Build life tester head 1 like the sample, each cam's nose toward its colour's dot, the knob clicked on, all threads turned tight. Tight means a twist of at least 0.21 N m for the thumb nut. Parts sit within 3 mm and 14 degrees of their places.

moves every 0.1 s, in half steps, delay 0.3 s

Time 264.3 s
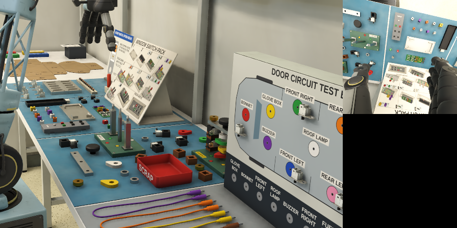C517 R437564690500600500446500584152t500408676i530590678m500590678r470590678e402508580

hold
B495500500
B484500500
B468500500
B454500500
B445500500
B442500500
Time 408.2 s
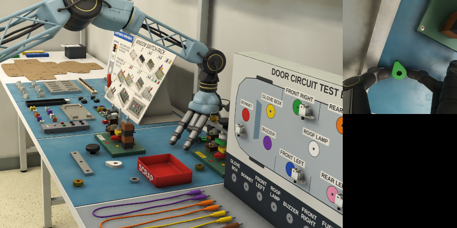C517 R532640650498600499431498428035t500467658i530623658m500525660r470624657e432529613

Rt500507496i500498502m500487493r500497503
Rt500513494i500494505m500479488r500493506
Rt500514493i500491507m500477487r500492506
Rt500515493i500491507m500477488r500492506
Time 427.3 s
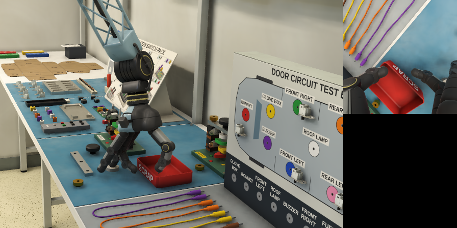C517 R487631557516596476412525541056t500459664i530625657m500538666r470627654e417470544

R495500446
R495500446r500497503
R495500446
R496500452r500497503
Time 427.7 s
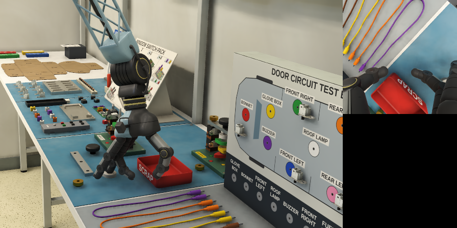C517 R486631546516596476412525541056t500459664i530625657m500538666r470626655e415468539

R496500458r500496503
R496500468
R499500480r500496504
R500492490r500496504
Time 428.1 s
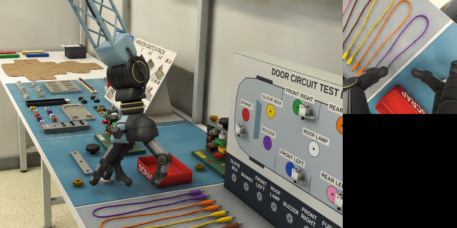C517 R485631536516596476412525541056t500459664i530625657m500538666r470625656e414467535

R502486496r500496504
R500488500r500498502
Rr500502498
hold
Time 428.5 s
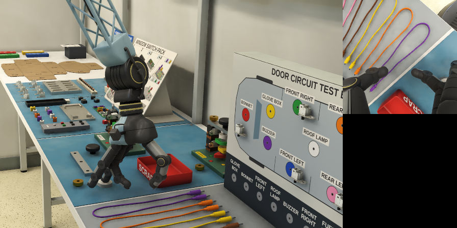C517 R485629533516596476412525541056t500459664i530625657m500538666r470622659e412466533

Rr500503498
R498498502t500499502m500502503
R490494508504498502500t500495507m500505508
R475490519508496506500t500494510m500505510
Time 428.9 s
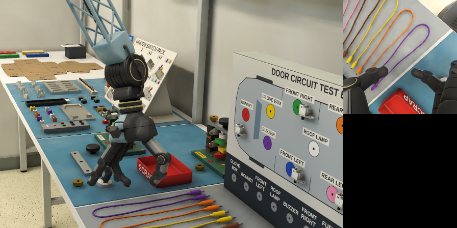C517 R485629533516596475412526540056t500459664i530625657m500538666r470623658e412466534

R448492539515492511500m500505508
R425500558521486517500m500502504
R415502564523484519500
R419502562523486519500
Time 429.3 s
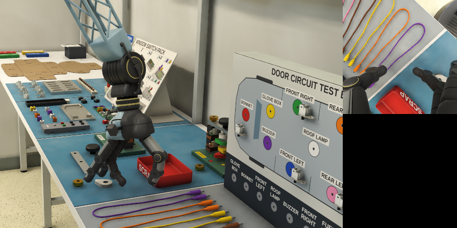C517 R479627538513597481410520539068t500453673i530624657m500545675r470625657e408464531

R436502551519488517500t500501500
R456502536515492513500
R471502521510494510500
R481502513
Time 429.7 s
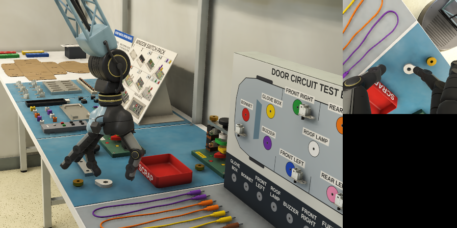C517 R463628550503600496405504531070t500452675i530624657m500546677r470625657e404462524

R490502506
R498500504502500502500
hold
hold
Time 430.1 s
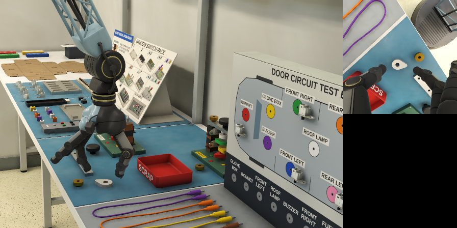C517 R459628554499600500404499529070t500452675i530624657m500546677r470625657e404462522

hold
R500512500500506500500t500501497m500498497
R500526500500512500500t500505493m500495493
R502536502500510500500t500505493m500495493
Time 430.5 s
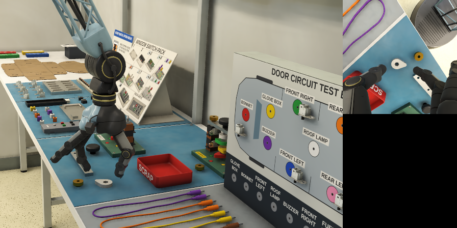C517 R459628554498600501404498529070t500452675i530624657m500546677r470625657e404462521

R502538500500506500500t500505492m500496492
R500532500t500504493m500496493
R498526500m500496492
R500516500t500502496m500496493
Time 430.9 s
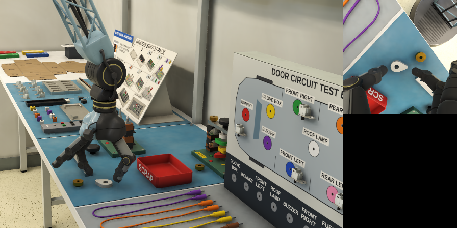C517 R459634554498600501406498535059t500458668i530624657m500540669r470625657e410465523

R500512500t500501497m500496496
R500510500t500501497m500495498
R500510500t500502497
Rt500503498m500495500
